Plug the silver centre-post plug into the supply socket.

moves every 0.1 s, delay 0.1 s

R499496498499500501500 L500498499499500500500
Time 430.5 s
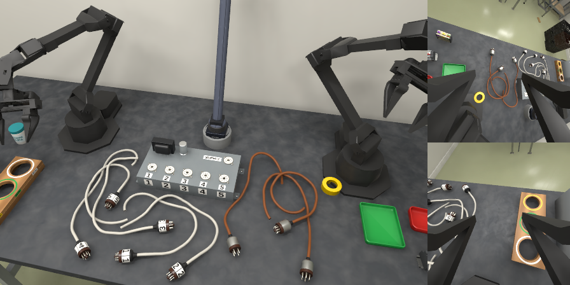C545 R362658405509575434400506493066 L598619383455576453411461522066

L499501497500502500500
L499505493500504499500
L495514487501509499500
L490524483502513499500
L484531481502517498500
L478535480502519496500
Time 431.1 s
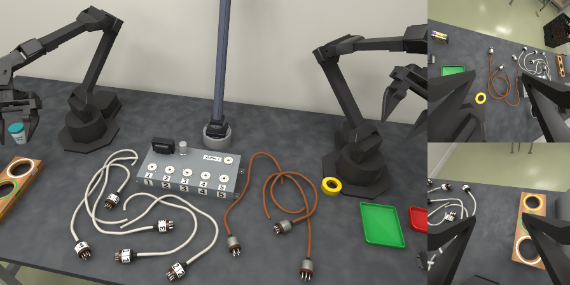C545 R362658405509575435400506492066 L596624379452577458413462530066

L473537480501520494500
L468540481500520493464
L464542482499520492500
L460544482498520491500
L456547483497520490500
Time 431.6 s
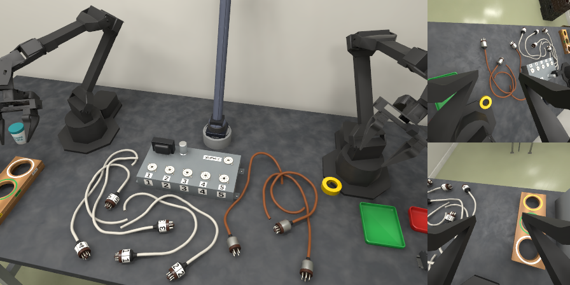C545 R362658405509575435400506492066 L584640372449582473422468554049

L453551485496520488500
L451554488494521488500
L449555492492521488500
L449556495490521488500
L449558498488521489500
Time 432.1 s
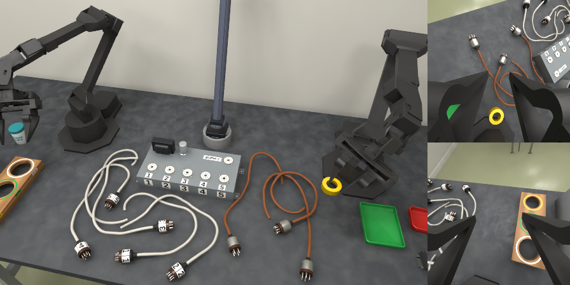C545 R362658405509575435400506492066 L565661367457588482437484576030

L456560503489520490500
L465564508492518491500
L480557510496513492500
L493545510499507494500
L501529507501503496500
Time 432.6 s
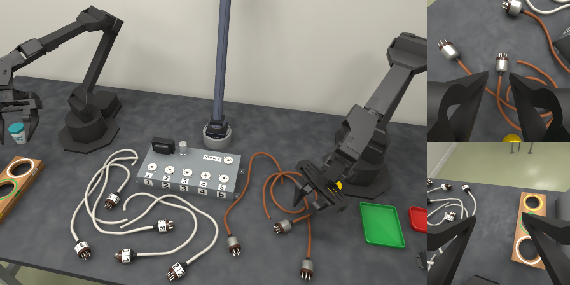C545 R362658405509575435400506492066 L550685369465592483456500590030

hold
hold
L500501500
hold
hold
hold
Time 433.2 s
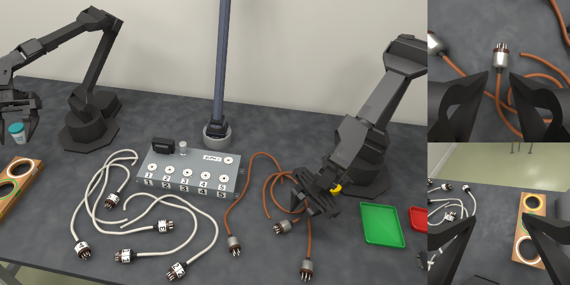C545 R362658405509575435400506492066 L551691370468593485458500591030

hold
L499507499500501500500
L498516499500503500500
L498525500
L499529501499502501500
L500526501
L500519501
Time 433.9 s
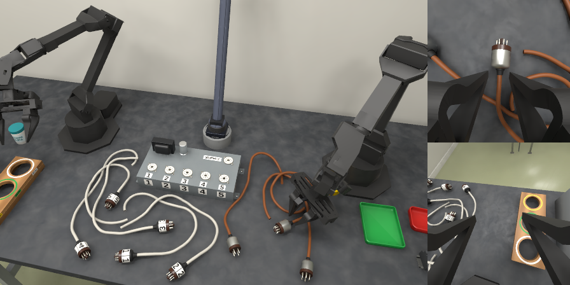C545 R362658405509575435400506492066 L551699371467594486461500592030

L499510500
hold
L499501500
hold
hold
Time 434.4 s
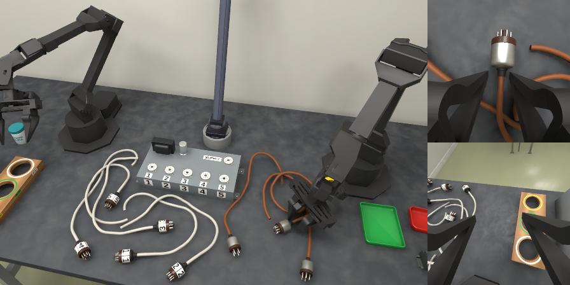C545 R362658405509575435400506492066 L551703371467593486461500592030

hold
hold
hold
L499500500500500500470
hold
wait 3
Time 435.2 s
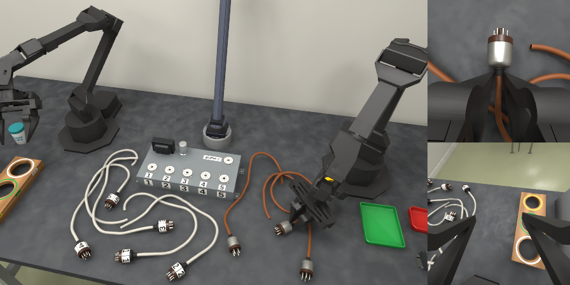C545 R362658405509575435400506492066 L551703371467593486461500592010

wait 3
R504492492498492504500 L492481494497501504500
R509489484497482508500 L485463488493501507500
R519489475495468513500 L478439482489503510500
R527490470494459516500 L473424479485507511500
R534493468492453518500 L471428482481517504500
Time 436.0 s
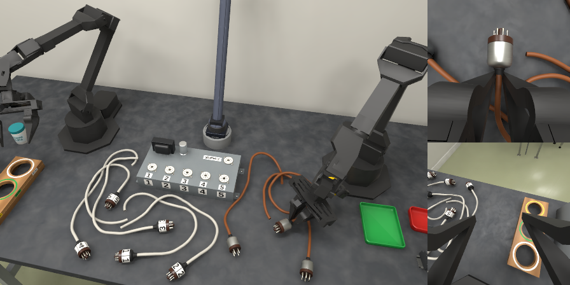C545 R365657401517575436405496470066 L548694368463591481462503592010

R538495468491451518500 L469441485476526496500
R540496468489451518500 L468455487473533489500
R543496469488451517500 L466464487471536485500
R545496470486451516500 L466471486470536483500
R546495471485451515500 L466476486470535482500
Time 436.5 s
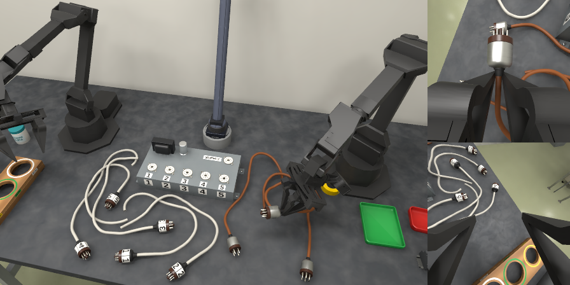C545 R381657389539575446451468419066 L537676363463587469501534594010

R546496471483451514500 L465478487469534481500
R547497471481451513500 L464479487469533480500
R548498471479452512500 L462481487468532479500
R550498471477452511500 L461483487468531478500
R551497471476453510500 L460484488468530478500
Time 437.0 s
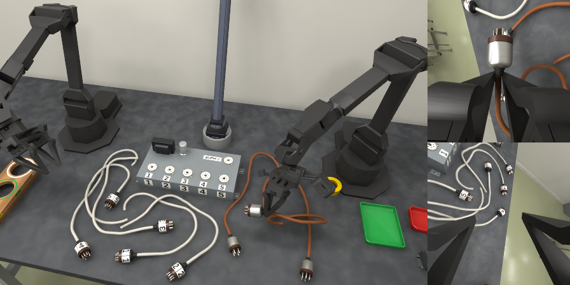C545 R399659379557573463521444420066 L524670358470582451554557562010

R552497471474454509500 L460485488468530477500
R553497472473454508500 L459487489467529477500
R554498474472455507500 L459489489466528476500
R555499475471455505500 L458492490466527476500
R556500475469456504482 L457494490466527475500
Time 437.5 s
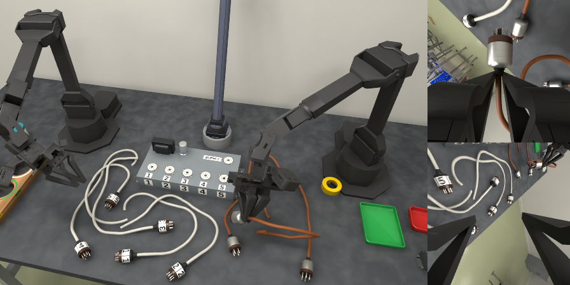C545 R420661370567571479567430476066 L510669354472566431588546509010

R556501475468456503500 L456496492466526475500
R556500475467457502500 L456496495466525476500
R556499476465458501500 L461496499471521480500
R556499476464459499500 L468494502477516486500
R555500477463460498500 L478492501485510493500
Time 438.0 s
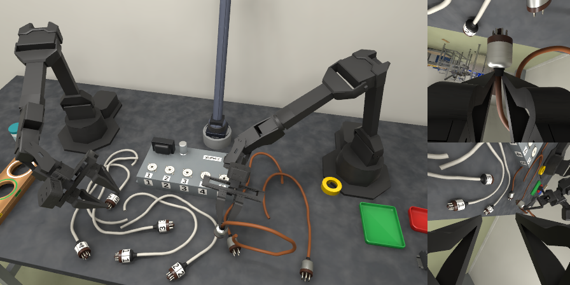C545 R441664361573568492562439550048 L495672352466546418594507466010

R554502478463461497500
R555503480462462496500
R558504482462463495500
R566506485464467495500
R572509489469472495500
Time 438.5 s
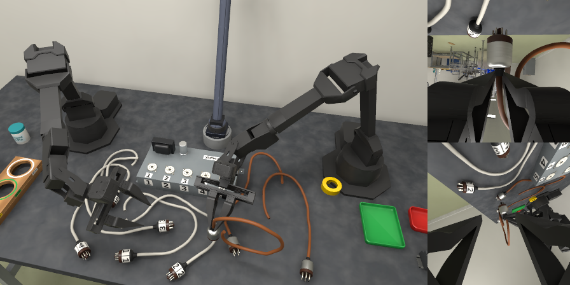C545 R463668353578563500517478596048 L492672352463541416591499460010

R567508495479482496500
R554505499
R533499499
hold
hold
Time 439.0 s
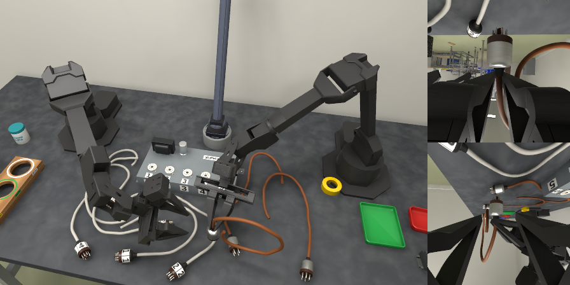C545 R484675354579561505495499600048 L491672352463541416591499460010

hold
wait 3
R508496494500498498500
R516502493502495498500
R523508493504492499500
R529510495504491499500
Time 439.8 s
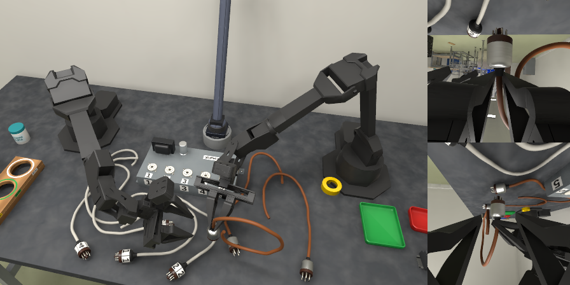C545 R487677352580560507493497600048 L491672352463541416591499460010

R533508498503492499500
R535504500502494499500
R531498501500496499500
R524494501499497499460
R514491501498498498460
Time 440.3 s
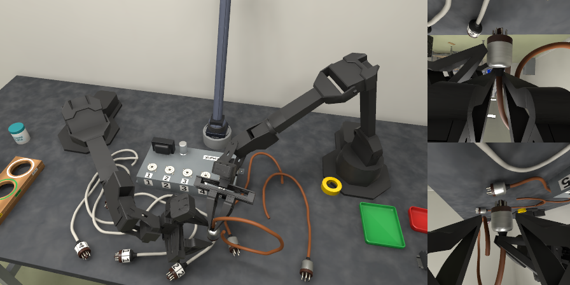C545 R498683351578560518485490598048 L491672352463541416591499460010

R506490499498499498460
R502489498498500498463
hold
hold
hold
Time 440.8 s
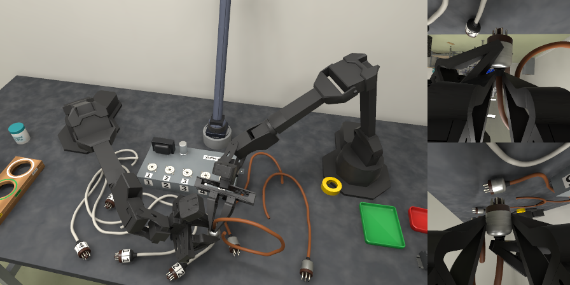C545 R500683352578560518484490598030 L492672352464541416592499460009

hold
hold
hold
hold
hold
L495490502498501501515
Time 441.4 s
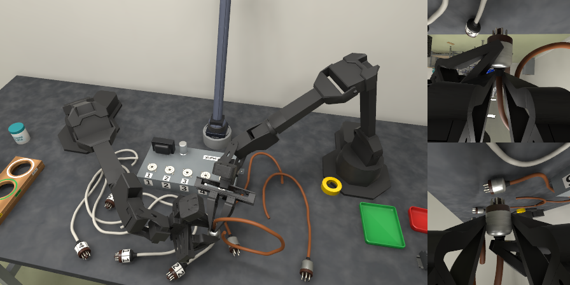C545 R500683352578560518484491598030 L492672352464541416592499460010

hold
hold
hold
L493490509500502503500
L498485519
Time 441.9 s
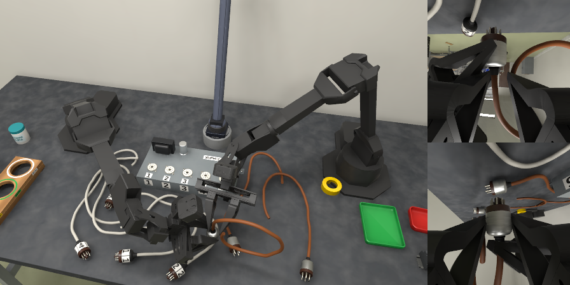C545 R500684351578560518484491598030 L493672351465540415592497461024

L507479529501502504500
R504488500 L525468531502502504500
L542457526503503504500
L557450510502502503500
L571456488502500502500
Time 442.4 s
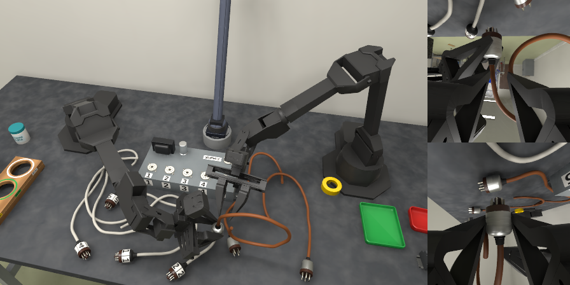C545 R501684353578560519483490598030 L503664359463543418591499459025

L578463478
L580469478
L581475486501499503500
R504486501497499498500 L581481492
R507477511496494498500 L581488498500500503500
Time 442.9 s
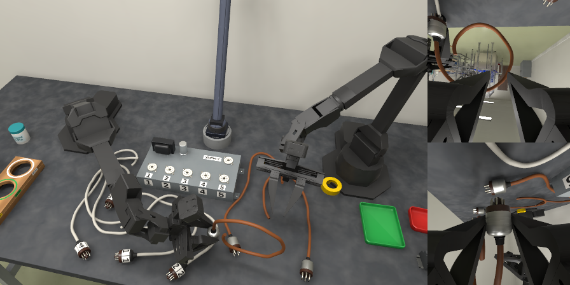C545 R500684352578560518484490598030 L535654353465545418592500460025

R511467524495488498500 L581495503498501503500
R517460546495478497500 L578502509497501503500
R523454563494471496500 L572507514496501503500
R525450576492465495500 L557509515
R524447583492463494500 L541509513497500502500
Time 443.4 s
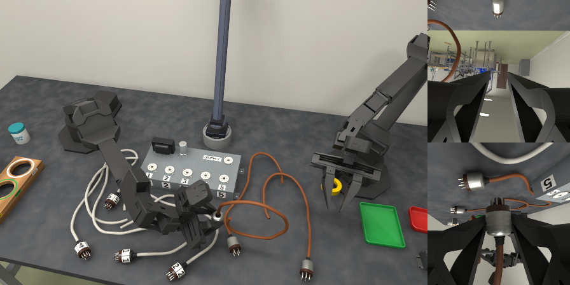C545 R504681368569561538458491590030 L566655356463541417591500460025

R520449585493463493500 L523506509
R514455584494463493500
R510466583497463494500
R507479582499463496500
R504488583501462497500
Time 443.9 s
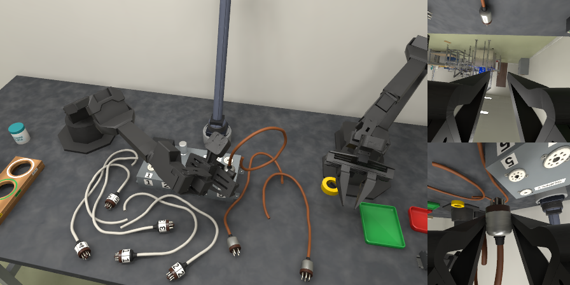C545 R509675401544560567419495558030 L571658359463540416592500460025

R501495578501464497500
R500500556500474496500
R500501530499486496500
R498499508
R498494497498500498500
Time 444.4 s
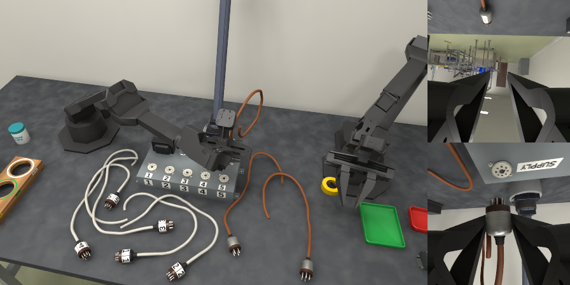C545 R509677423521558579404497528030 L571658359463540416592500460025

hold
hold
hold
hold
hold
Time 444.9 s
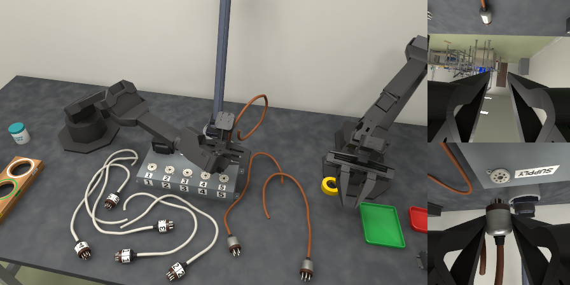C545 R509678422521559578404497528030 L571658359463540416592500460025

hold
hold
hold
hold
hold
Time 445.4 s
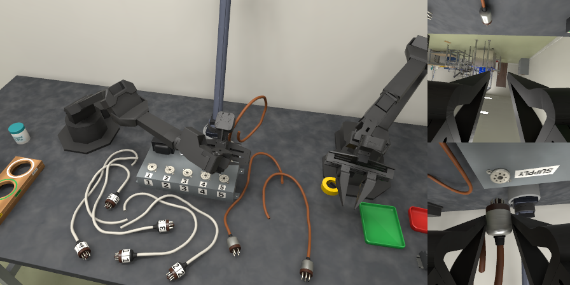C545 R509678422521559578404497528030 L571658359463540416592500460025

hold
hold
hold
R502490502496500498500
R502495504494500499500
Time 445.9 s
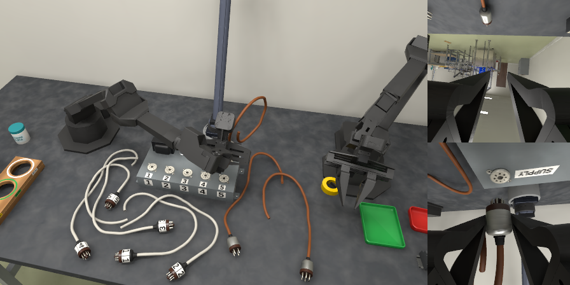C545 R509678422521559578404496528030 L571658359463540416592500460025

R502498507492500500500
R502496508491499500500
R502491507490499499500
R502490505491499498500
R501494503494500498500
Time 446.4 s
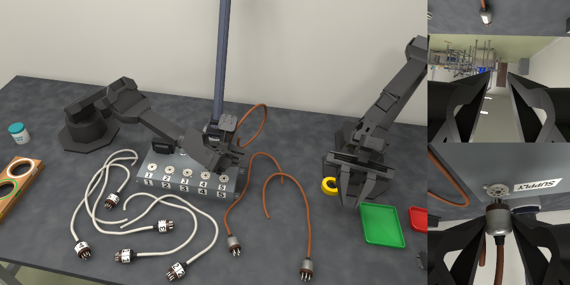C545 R508686424517567573404493528030 L571658359463540416592500460025

R501497502497500498500
R501495501498500498500
hold
hold
hold
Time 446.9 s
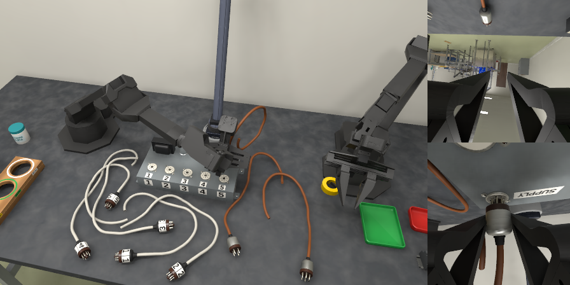C545 R508688424517568572404493529030 L571658359463540416592500460025

hold
hold
hold
hold
hold
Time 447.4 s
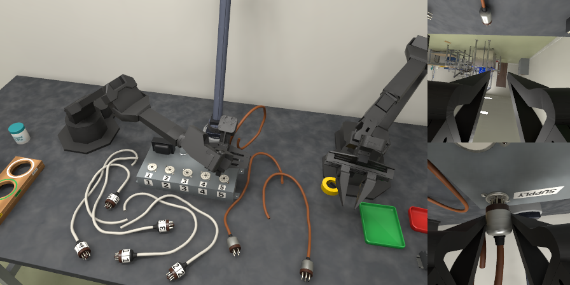C545 R508688424517568572404493529030 L571658359463540416592500460025

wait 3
R502495501500499498500
R502499499
R501505499501500499500
R500509499500500500500
R499504499498500501500
R499501500497500500500
